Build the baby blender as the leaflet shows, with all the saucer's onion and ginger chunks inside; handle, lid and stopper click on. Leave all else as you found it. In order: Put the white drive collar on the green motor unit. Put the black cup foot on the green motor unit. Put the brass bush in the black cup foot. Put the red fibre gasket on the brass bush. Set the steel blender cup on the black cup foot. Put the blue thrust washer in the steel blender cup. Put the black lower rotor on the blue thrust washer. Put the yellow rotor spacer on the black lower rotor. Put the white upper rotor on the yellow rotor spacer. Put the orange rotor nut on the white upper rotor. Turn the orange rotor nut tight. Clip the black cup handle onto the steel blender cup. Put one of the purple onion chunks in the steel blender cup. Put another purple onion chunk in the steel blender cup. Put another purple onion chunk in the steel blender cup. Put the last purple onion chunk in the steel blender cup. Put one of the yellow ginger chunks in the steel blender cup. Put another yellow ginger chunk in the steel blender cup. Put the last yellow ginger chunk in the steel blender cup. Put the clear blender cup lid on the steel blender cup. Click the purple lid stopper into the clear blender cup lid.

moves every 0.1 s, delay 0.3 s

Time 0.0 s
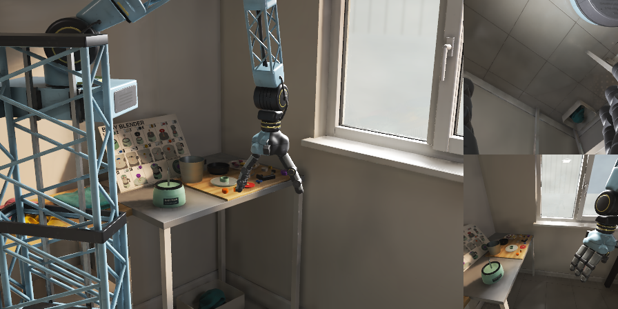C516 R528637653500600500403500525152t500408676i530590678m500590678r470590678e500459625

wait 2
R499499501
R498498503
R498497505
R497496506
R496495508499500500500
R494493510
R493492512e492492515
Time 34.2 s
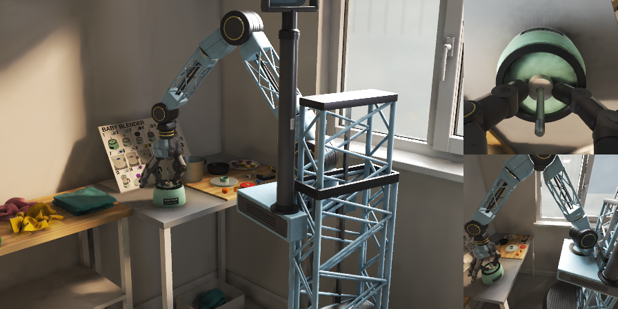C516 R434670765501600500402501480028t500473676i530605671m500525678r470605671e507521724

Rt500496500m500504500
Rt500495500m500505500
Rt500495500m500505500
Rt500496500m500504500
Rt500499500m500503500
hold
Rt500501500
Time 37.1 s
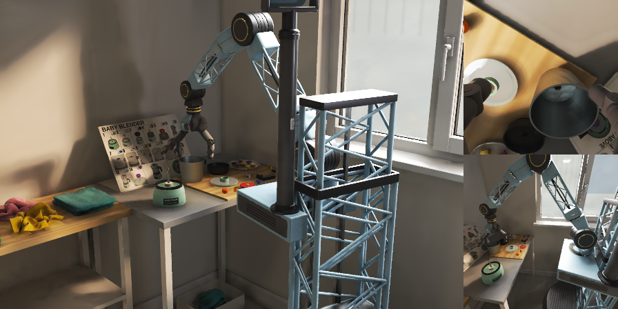C516 R462656823500600499408500540116t500429676i530624657m500569678r470624657e517525743

R529502558501518500500
R525509550501516500500
R520518540501513500500
R512531524501508500500e493522521
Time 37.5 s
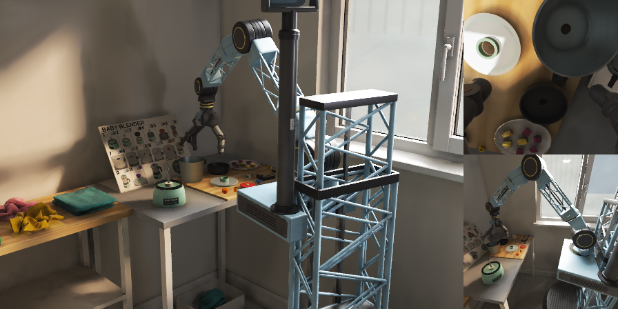C516 R473657846500600499420501560116t500429676i530624657m500569678r470624657e517533756

R506538512e491519516
R501533503
R500522500
R500510499
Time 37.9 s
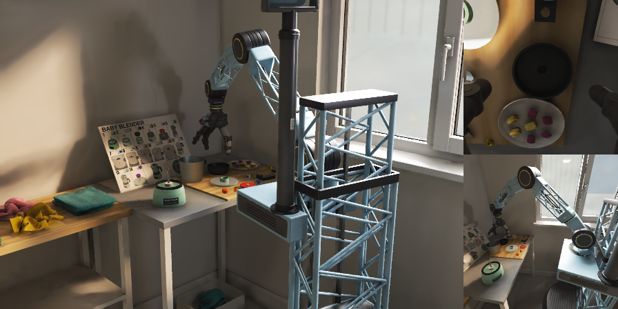C516 R481667860500600499431501573116t500429676i530624657m500569678r470624657e515543766

hold
hold
hold
R501504501
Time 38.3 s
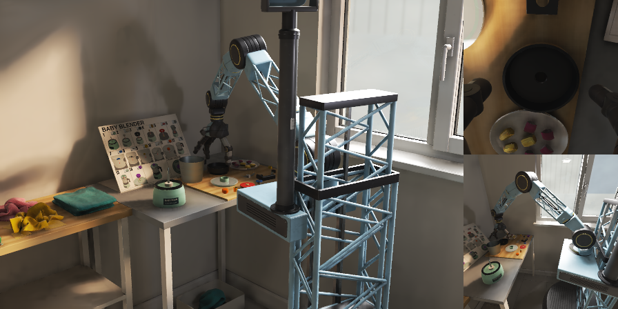C516 R481675861500600500431500572116t500429676i530624657m500569678r470624657e514545768

R501510503
R501516503
R501519501
R501515500
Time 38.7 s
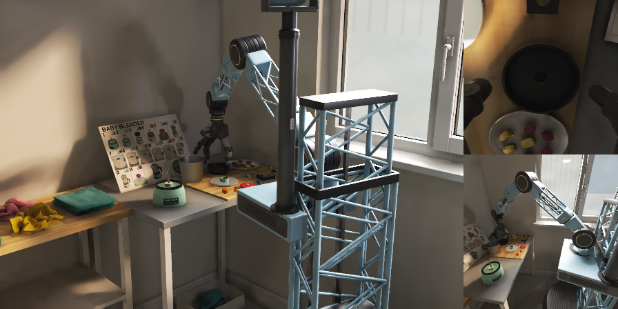C516 R481676861500600500431500572116t500429676i530624657m500569678r470624657e514546769

R500510500
R500505500
hold
hold
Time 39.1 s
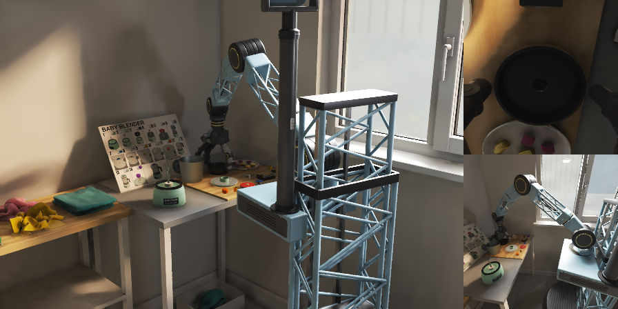C516 R481683862500600500431500572116t500429676i530624657m500569678r470624657e513549771

Rt500502500m500499500
Rt500506500m500495500
Rt500509500m500492500
Rt500511500m500489500
Rt500500501i500500501m500497500r500500501
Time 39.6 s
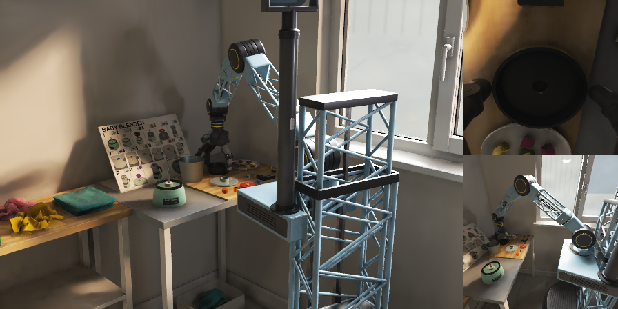C516 R481683862500600500431500572111t500432676i530624657m500567678r470624657e513549771

Rt500503501i500496504m500490501r500496504
Rt500509501i500493506m500481500r500493506
Rt500514500i500493506m500478499r500493506
Rt500515500i500492506m500480499r500492506
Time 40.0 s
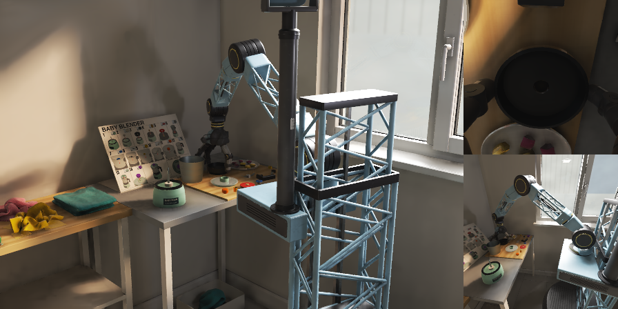C516 R481683862500600500431500572103t500434676i530623658m500561678r470623658e513549771

Rt500519499i500492506m500477498r500492506
Ri500492506r500492506
Rt500517500i500492505r500492505
Ri500492505m500474499r500492505
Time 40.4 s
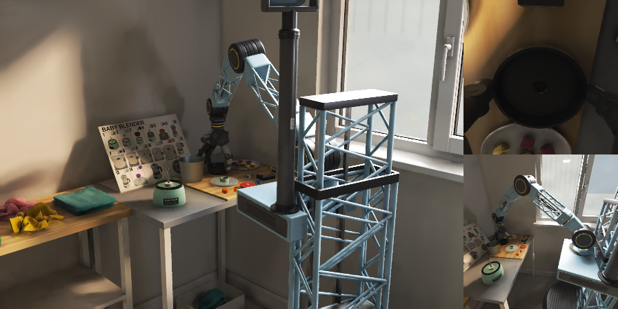C516 R481683862500600500431500572101t500436676i530615665m500560678r470615665e513549771

R500499500i500492505r500492505
R500493500i500492505r500492505
R500484500
R500469500
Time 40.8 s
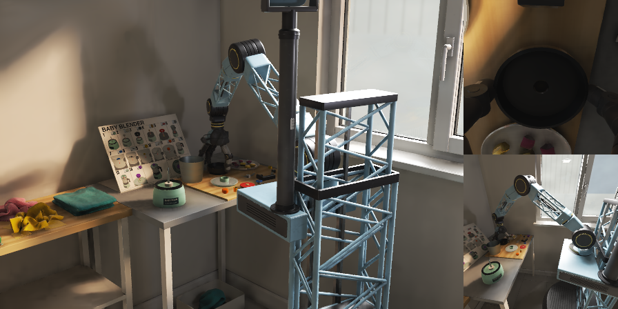C516 R481683862500600500431500572101t500437676i530604672m500561678r470604672e513549771

R499456499
R498448496
R495449489
R487456474499499500500
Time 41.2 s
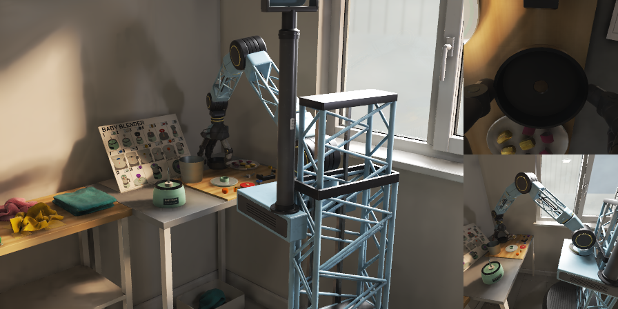C516 R481669861500600501431500572100t500437676i530600675m500561678r470600675e515544767

R479463459
R474472449
R472479445
R471486443500499500500e496479460
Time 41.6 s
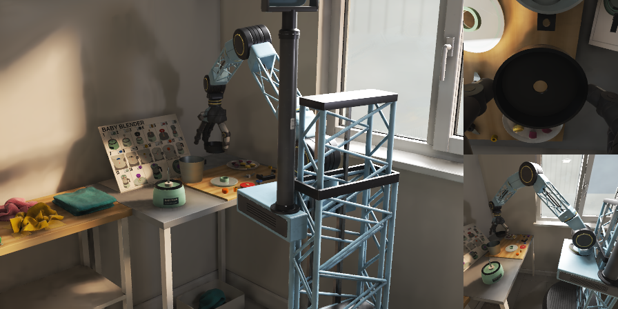C516 R475651848500600500430500572100t500436676i530599675m500560678r470599675e517532755

R471489442
R471492441
R471493442
R470495441
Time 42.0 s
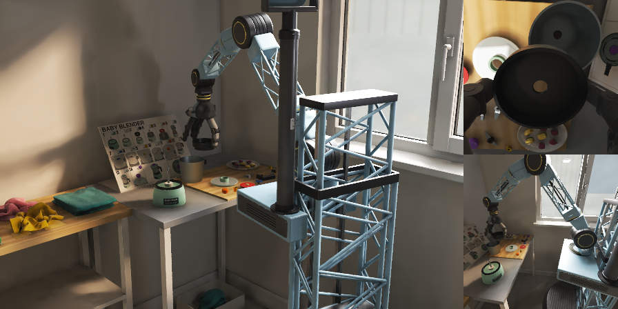C516 R464646827500600501430499571100t500436676i530599675m500560678r470599675e516523738

R470496441499499499500
R470497442
R470497442499499500500
R470498441
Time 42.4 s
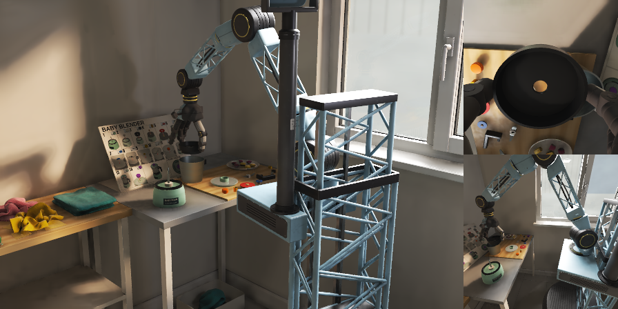C516 R451643802500600501429499571100t500436676i530599675m500560678r470599675e516517725

R472500442
R474502448e499496486
R478505456e499498493
R485507471e499500499
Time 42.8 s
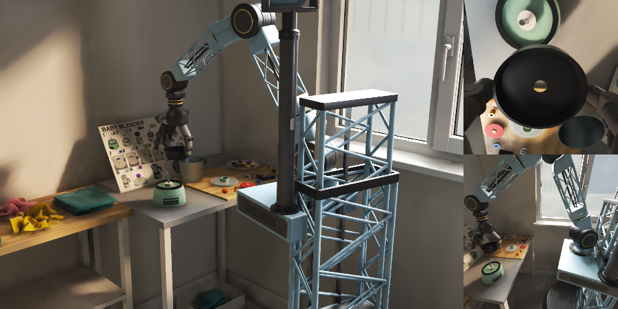C516 R439643777500600501429500570100t500436676i530599675m500560678r470599675e516514714

R492508485
R497505495
R500502498
hold
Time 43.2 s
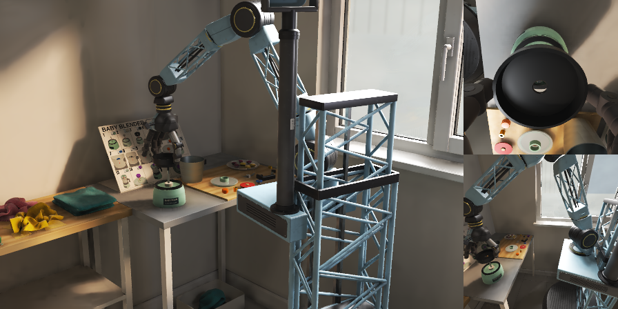C516 R432646763501600500429500570100t500436676i530599675m500560678r470599675e515514713

hold
R503505504
R506513507
R506523507
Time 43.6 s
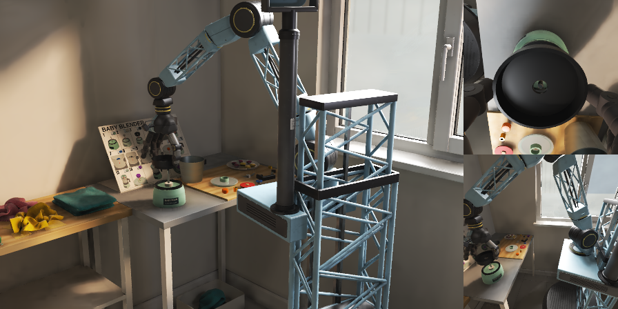C516 R432646763500600500429500570100t500436676i530599675m500560678r470599675e515514713

R505529505
R502532502
R501531501
R501523500
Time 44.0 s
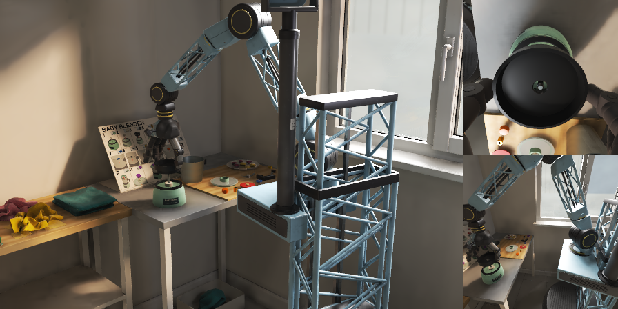C516 R434657766500600500429500570100t500436676i530599675m500560678r470599675e512516716

R501514500
R500509500
R500508500
R500505500
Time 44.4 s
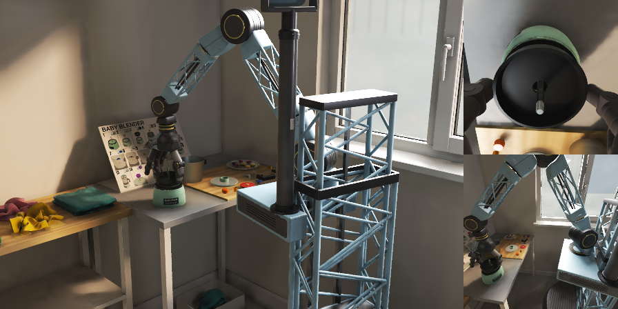C516 R434666766500600500429500570100t500436676i530599675m500560678r470599675e507519719

hold
R501501500500499500500
hold
hold
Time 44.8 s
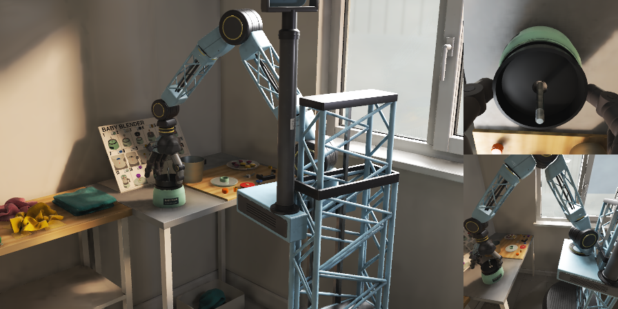C516 R434667766500600500429500570100t500436676i530599675m500560678r470599675e506520719

hold
R500500500t500513500m500482500
Rt500504500m500494500
Rt500499500m500500501
Rm500501500
Rt500499500
Rm500501500
Rt500497501m500502500
Rt500491501i500508495m500507500r500508495
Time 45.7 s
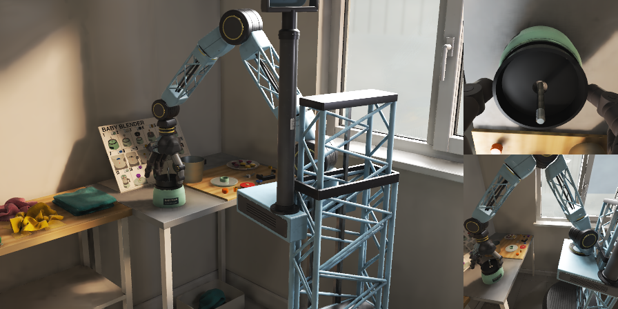C516 R434667766500600500428500569105t500434676i530599675m500563678r470599675e506520719

Rt500488501i500514491m500510500r500514491
Rt500490500i500515490r500515490
Rt500494499i500515489r500515489
Rt500498499i500513490r500513490
Rt500500499
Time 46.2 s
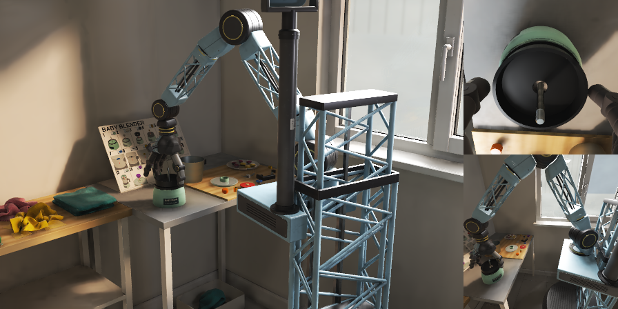C516 R434667766500600500428500569126t500423677i530613666m500572678r470613666e506520719

Rt500502500
Rt500502500i500502498r500502498
R500499500t500503500
R500493500t500502500i500501499r500501499
